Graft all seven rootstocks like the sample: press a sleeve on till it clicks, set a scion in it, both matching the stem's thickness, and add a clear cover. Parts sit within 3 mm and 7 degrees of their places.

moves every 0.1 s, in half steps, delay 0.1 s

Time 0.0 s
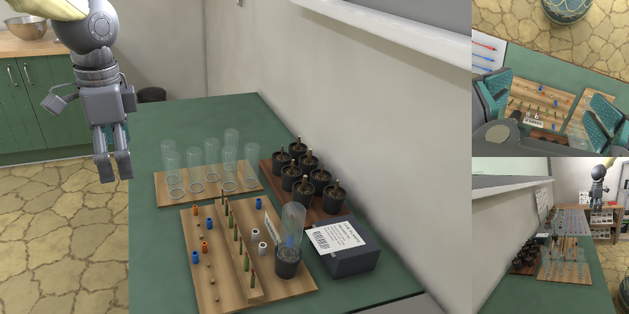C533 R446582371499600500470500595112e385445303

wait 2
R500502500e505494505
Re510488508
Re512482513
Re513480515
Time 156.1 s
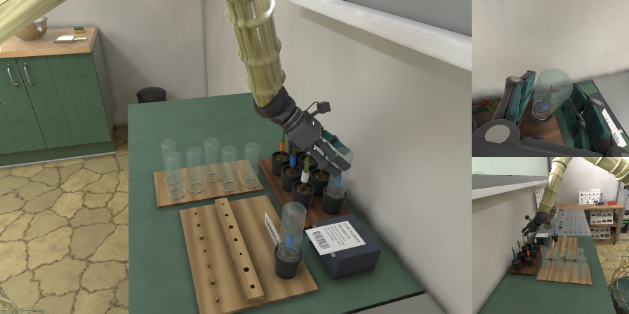C533 R563614421576562482476501403057e483478371

R422460522e468458507
R406462529e463458512
R400470527498504502500e460464522
R397480531498508502500e458472534
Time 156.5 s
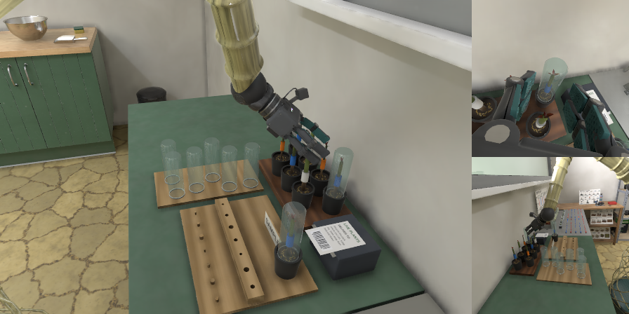C533 R548607425576562482476501403057e478471373

R397490533500510500500e459480540
R394496534500510500500e460488544
R392502534500510500500e461492549
R393506532500510502500e460498551
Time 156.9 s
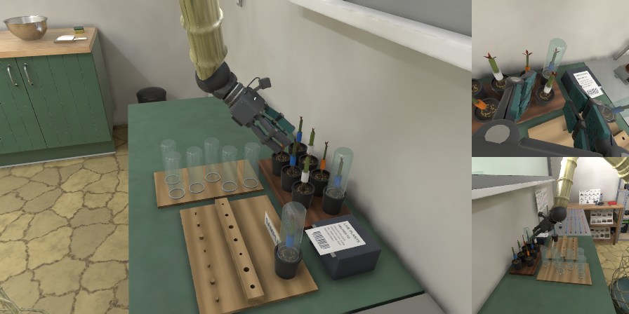C533 R523604432575562477470501405057e466466384

R395508532500510502500e460502551
R396508535500508500500e458504550
R394508534500508500500e458506550
R394508534500508502500e458508550
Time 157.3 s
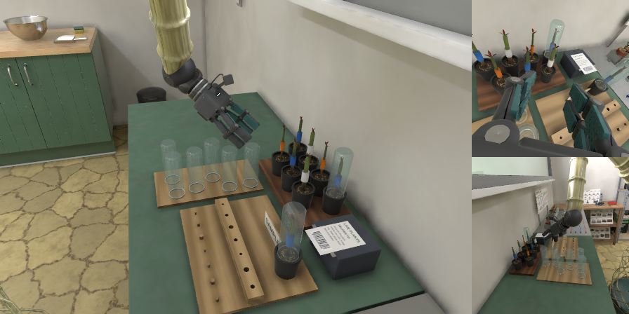C533 R503605439573562473464501407057e460466392

R396508535500510502500e456510550
R397508533500510500500e456512550
R395508532500508500500e454514549
R394508534500508502500e455514547
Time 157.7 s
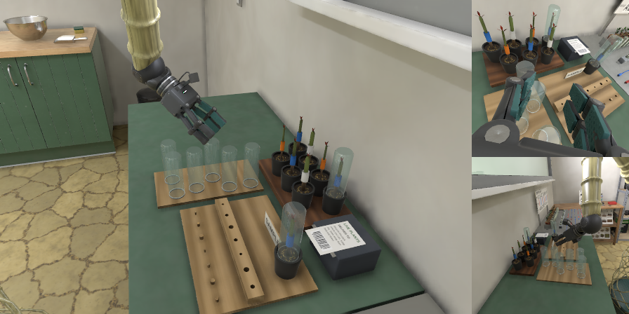C533 R480607446571562468458501409057e450468403

R396508535500510502500e455518547
R401508532500508500500e456518544
R408508529500508500500e457518540
R432506522e467514528
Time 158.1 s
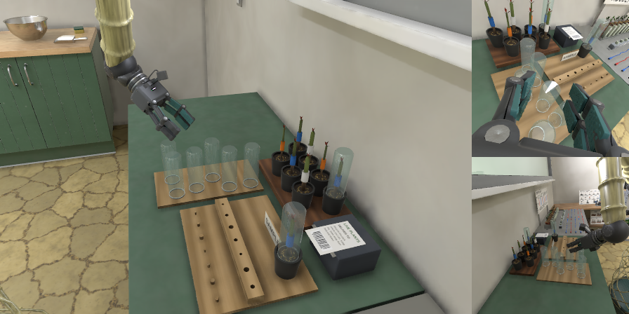C533 R458608453569562464453501412057e440471413

R458502513500504502500
R483502504
hold
R502500500
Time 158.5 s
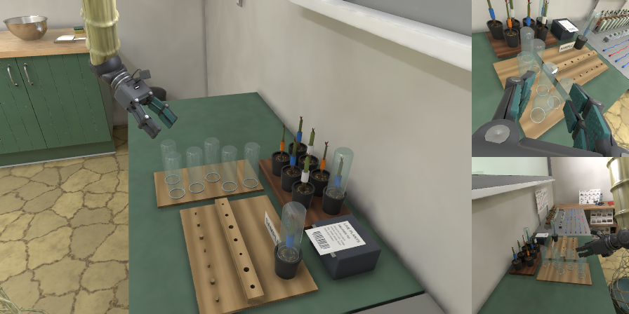C533 R447609456568562461450500413057e435473417

hold
R500502500
R500514498
R502530498
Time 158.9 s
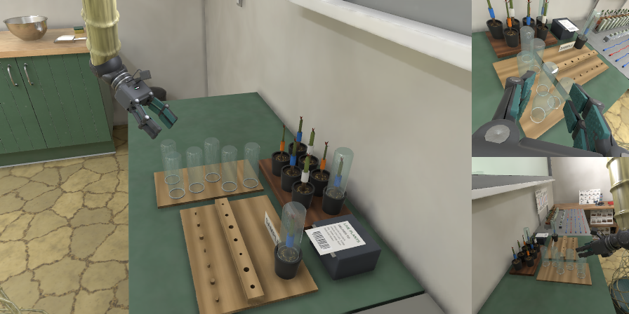C533 R447611456568563461450500413057e435473417

R502550498e503538525
R502564500e506550530
R500568500e503552531
R500562500e500548529
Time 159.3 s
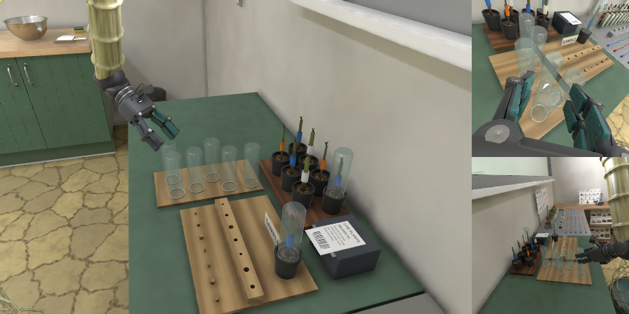C533 R448621456568562461450500413057e435480422

R500544500e500534518
R498524500e500520510
R498508500e501508504
hold
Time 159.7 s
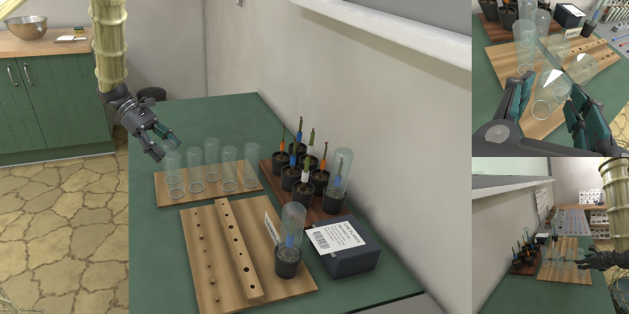C533 R448630456568562461450500413057e435488426

R500500500
R500500500500500500487
hold
hold
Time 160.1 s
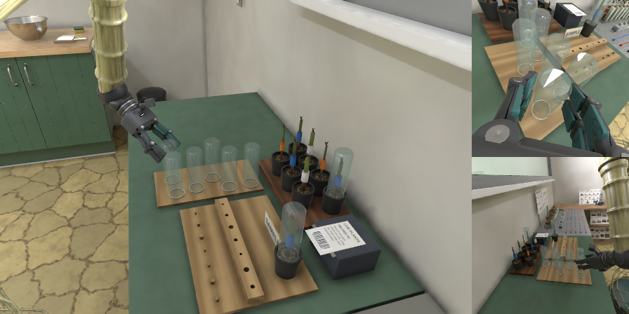C533 R448630456568562461450500413046e436488426

hold
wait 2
R500484500
R500466500
R498438500e500454473
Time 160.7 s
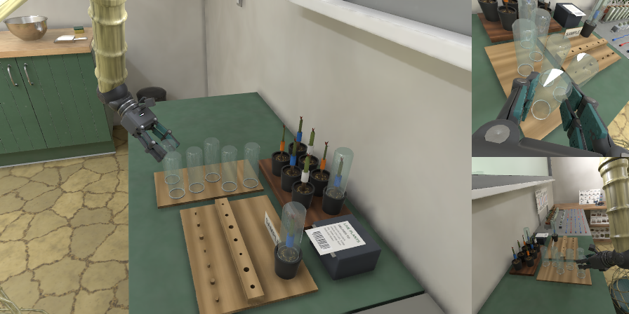C533 R448629456568562461450500413045e435487426

R498412500e501436459
R500396498e498426451
R500392498e495424448
R502390498e495428446
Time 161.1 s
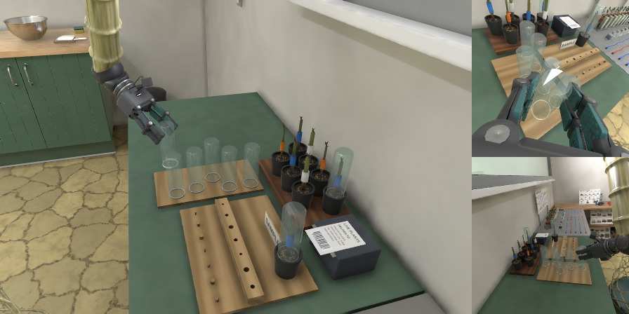C533 R448609456568563461450500413045e435470415

R509392498e498432442
R521396496e505438440
R540402494e510444437
R561416491500498498500e520454437
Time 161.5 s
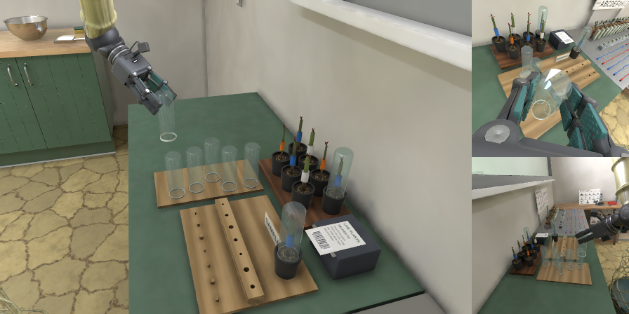C533 R450588456568563461450500413045e435459405

R579432486498494498500e530464437
R595454486498492500500e537476443
R603474486500490500500e542488450
R606492484500490498500e546500457
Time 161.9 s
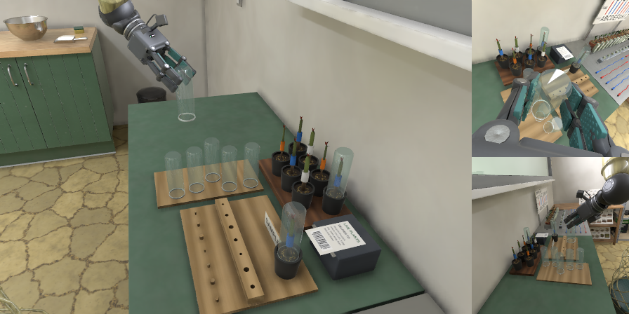C533 R467573453569562464454500411045e442450391

R606502484500492498500e547508463
R608506485500492500500e546512467
R608508485500492500500e546512467
R606510484500492498500e546516469
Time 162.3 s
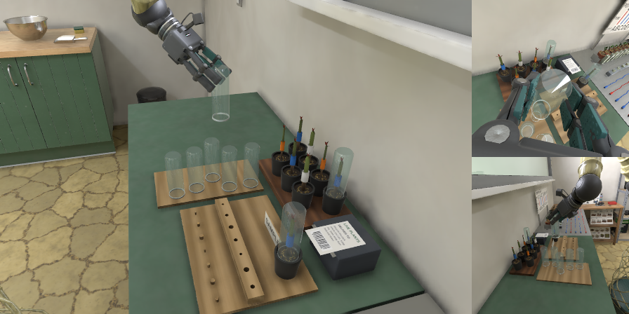C533 R490572450571563468459500409045e452451382

R608510485500490498500e544518469
R608510485500490498500e544518469
R606508484500492498500e544520469
R606508484500492500500e541522470
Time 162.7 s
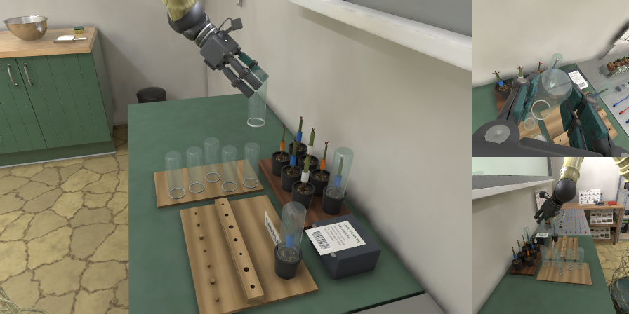C533 R517574446573562473465500406045e464456373

R608508485500490500500e541522470
R608510485500490498500e541524472
R606512484500490498500e540528474
R601514485500490498500e538530476
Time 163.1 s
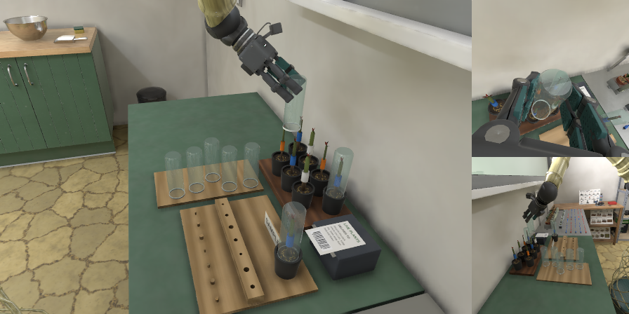C533 R537576443575562477471500404045e471460368

R591516487500492498500e535530481
R565518492
R537516498
R514510501500498500500
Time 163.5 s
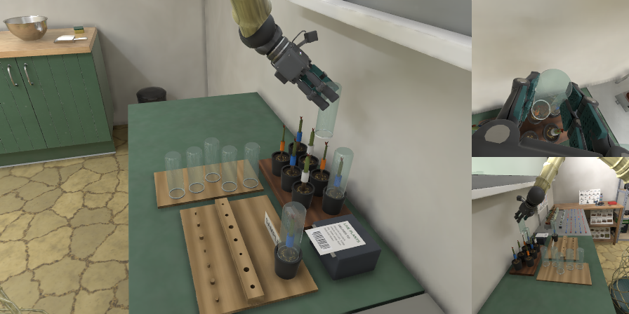C533 R558580440576562481475500403045e479467364

hold
hold
R498498500
R498500502
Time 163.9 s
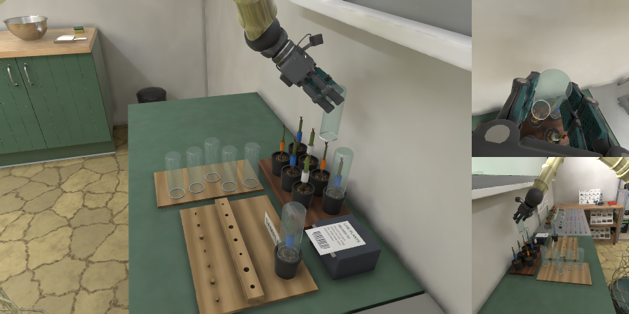C533 R559581440576562481476500403045e479468364

R500510502
R500522502
R500542500e511524515
R500560500e514534519
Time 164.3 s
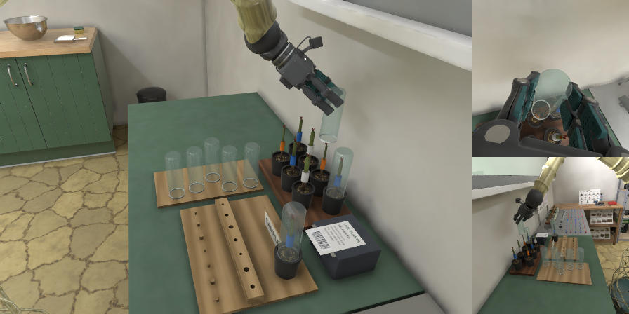C533 R559583440576562481476500403045e480469366

R502572500e515540526
R500574502e514540528
R498572502e514540528
R498566500e513540525
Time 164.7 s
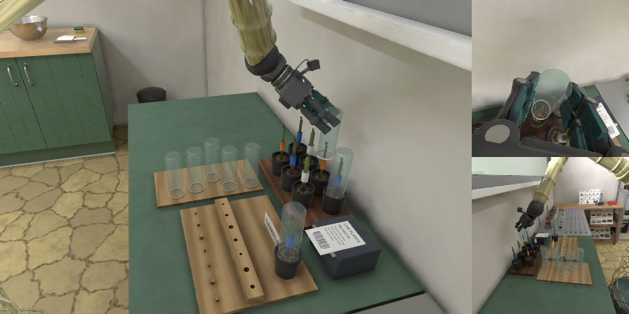C533 R559598440576562481476500403045e483477371

R498548500e509530516
R498530502
R498512502
hold
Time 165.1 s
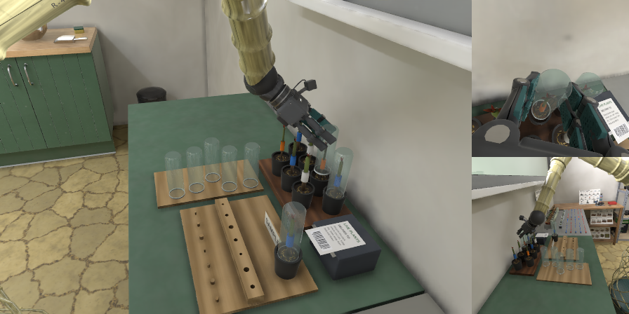C533 R559609440576562481476500403045e485484375

hold
hold
R498508500
R498516500
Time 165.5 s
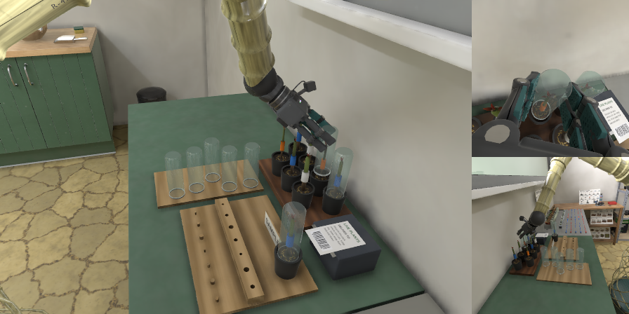C533 R559609440576562481476500403045e485484375

R498520500
R498520500
R498518500
R500514502
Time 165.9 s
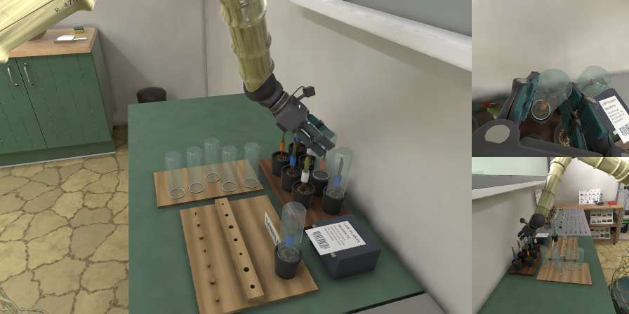C533 R559614440576562481476500403045e485486377

hold
R498504500
hold
hold
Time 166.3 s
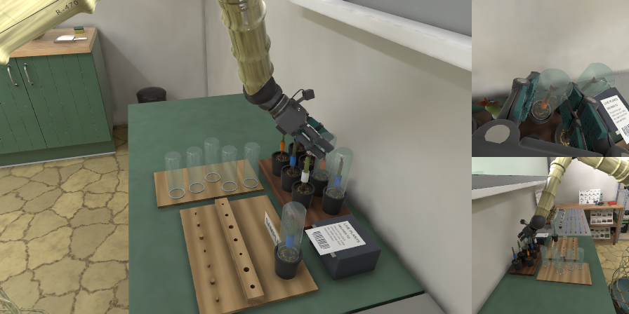C533 R559615440576562481476500403045e485487378

R500502500500500500512
R500498500e506502493
hold
hold
hold
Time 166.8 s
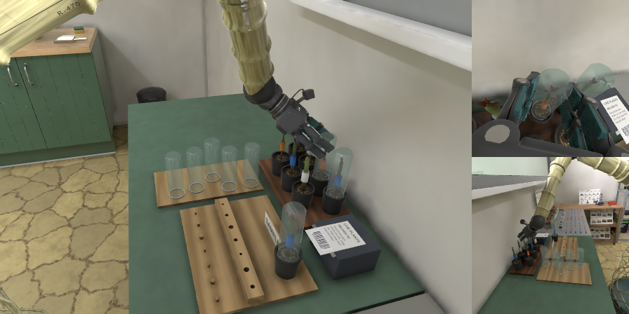C533 R559615440576562481476500403045e486487377

hold
hold
hold
R487490501
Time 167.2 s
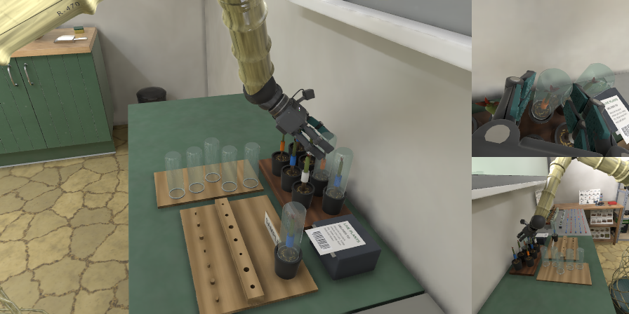C533 R559615440576562481476500403058e486487377

R472480506
R448468511
R426460511e474456498
R410462509e472454498
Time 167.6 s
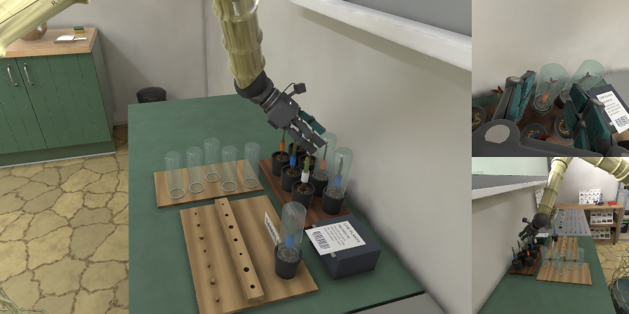C533 R551610441576562481476500403057e483483378

R403468505500500500500e468456505
R397478504500496500500e465458509
R395488502500494502500e465464509
R394494499500494502500e466470513
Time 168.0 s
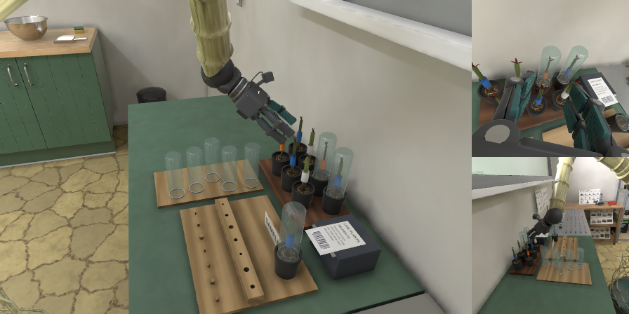C533 R529604443577562484479501402057e476473378

R393500495500492500500e470474516
R393506493500492500500e469480522
R395510494498494500500e470486526
R395510495498494502500e469490528
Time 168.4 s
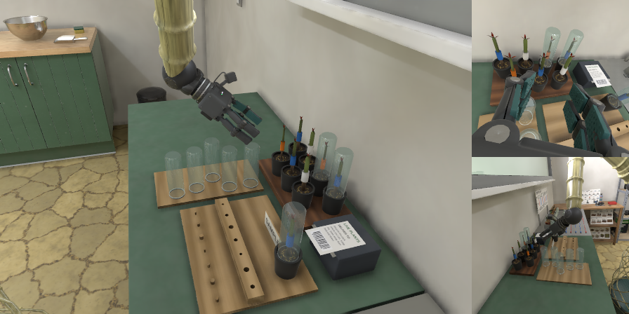C533 R504604441578562489485500401057e467467383

R395510494500494502500e467490532
R393510491500494500500e464492533
R393512493500494500500e463496537
R395512494500494500500e463498539
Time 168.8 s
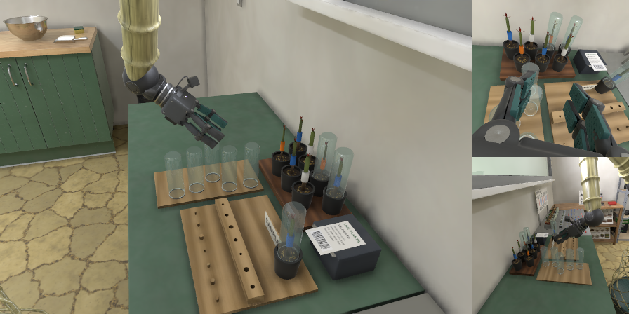C533 R480606439578562493491500400057e460465391

R397510494500494502500e462500541
R399510492500494502500e460502541
R407510494500494500500e461504539
R431508495500496500500
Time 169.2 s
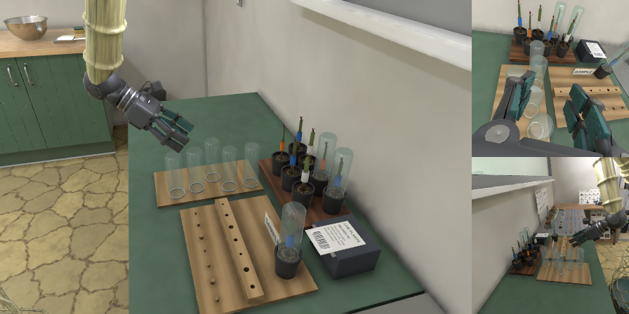C533 R461608438578562496495501400057e453465397

R459504499500498502500
R482504498
hold
R500500500500500500500
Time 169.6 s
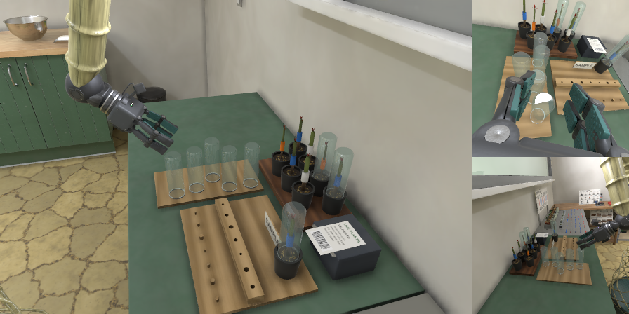C533 R453609437578562498497500400057e448465402

hold
R500502502
R500514502
R500530500
R500550500e509544533
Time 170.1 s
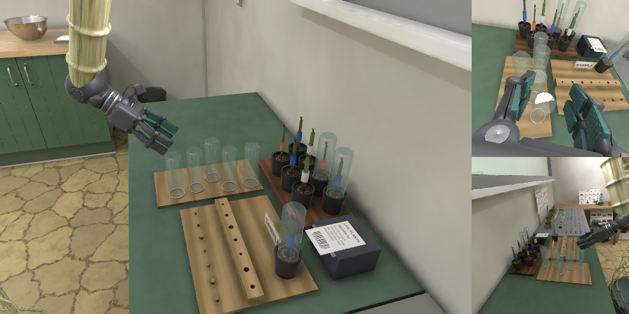C533 R453611438578562498497501400057e448468404

R500564502e512556539
R500568502e505560542
R500562500e505554536
R498542500e503538523
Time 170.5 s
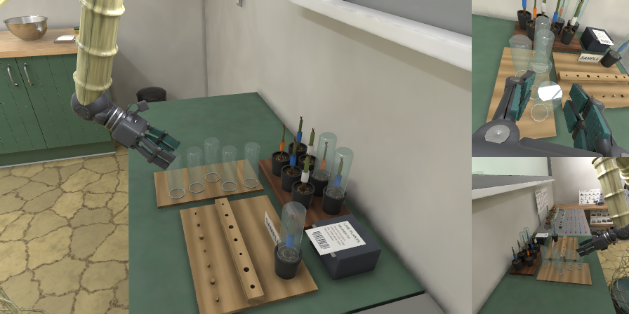C533 R453623438578562497496500400057e449477411

R500524500e501522513
R500510500e501508504
Re502502500
hold
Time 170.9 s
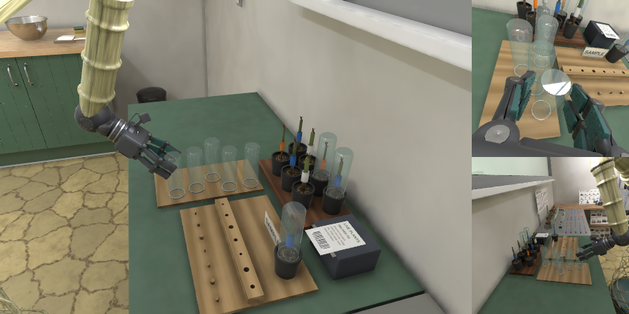C533 R453630438578562498497500400058e450483415

R500498500500500500486
hold
hold
hold
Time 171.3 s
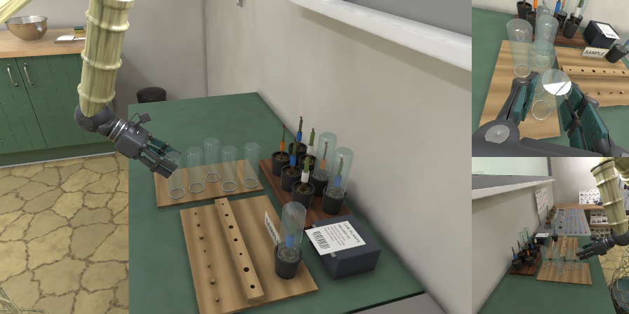C533 R453630438578562498497500400046e450483414

hold
hold
R498486500
R498466500
R500434500e498444463
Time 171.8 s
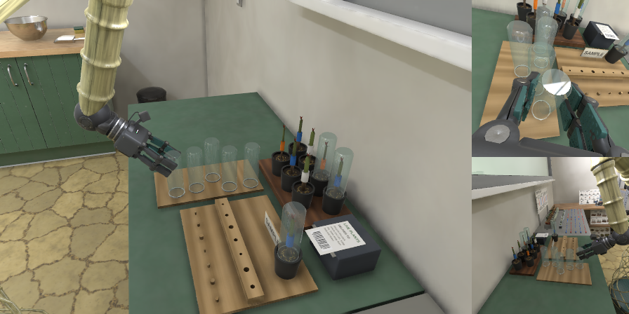C533 R453628438578562498497500400045e450482414

R500410498e498424444
R498396498e492414433
R498390500e487414428
R500388500e486416423
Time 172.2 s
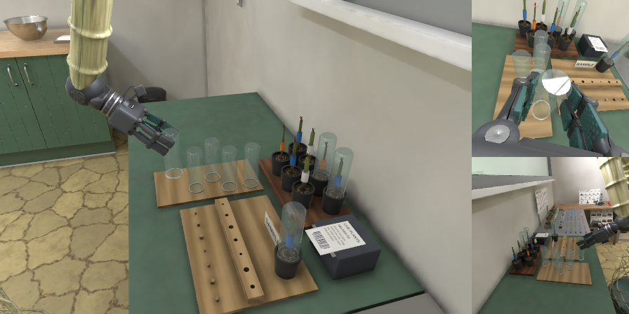C533 R453605438578562498497501400045e448462399

R504390501e489422420
R518394504e494432415
R535402508e502444416
R565428512498504500500e517468430
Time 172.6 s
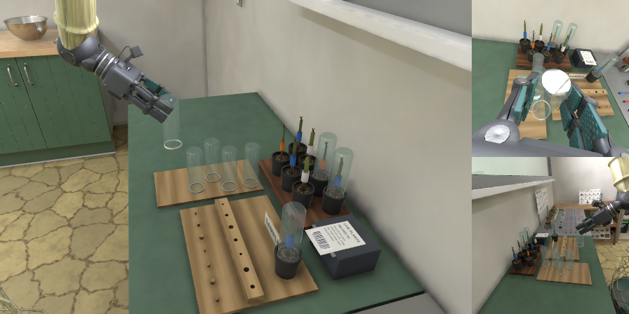C533 R457582439578562498497501400045e447447380

R590454518498508500500e529490451
R606480523500508500500e535508469
R607496523500506498500e539518482
R606502523500506498500e541526490
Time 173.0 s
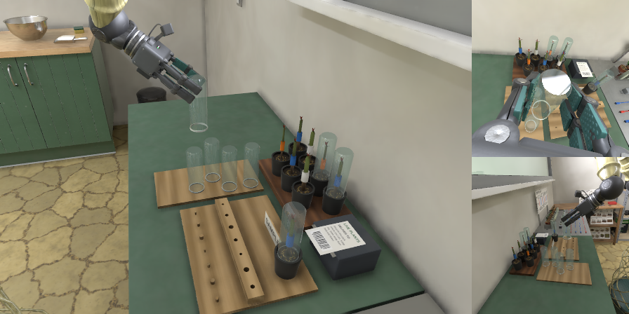C533 R476576443577563494492500400045e452446372

R606502523500506498500e539526492
R609502524500506498500e536528494
R609504524500506498500e535530497
R607504523502506498500e535530499
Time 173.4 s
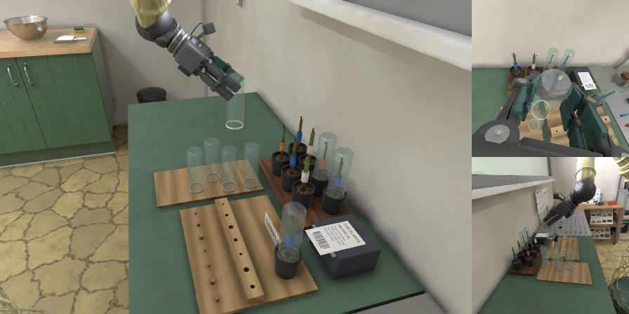C533 R499576447577562489487499401045e461452370

R606502523502506498500e534532503
R606502523500506498500e534536505
R607504523500506500500e531538509
R607504523500504500500e530540511
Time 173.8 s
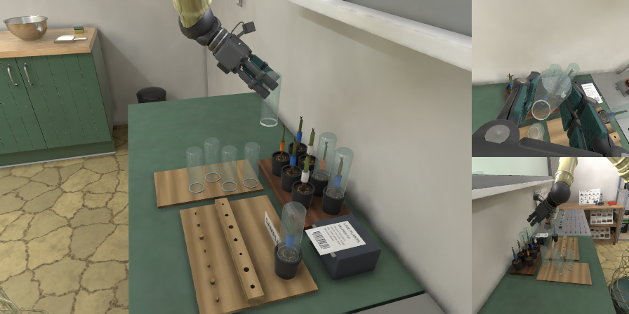C533 R523577452577563485481500402045e469459371

R605504525500504498500e530542515
R602506522500506498500e529546519
R594510520500506498500e526548520
R568514517
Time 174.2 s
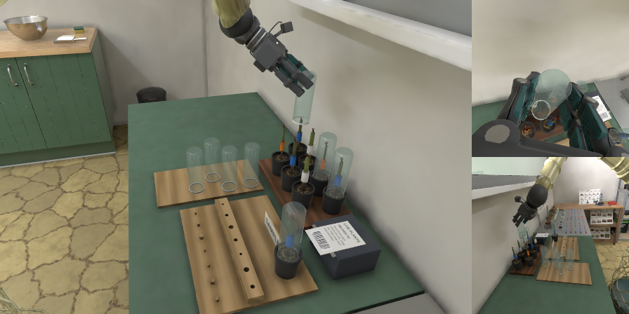C533 R546578457576563481477499403045e475468373

R537518510
R511510505
hold
hold
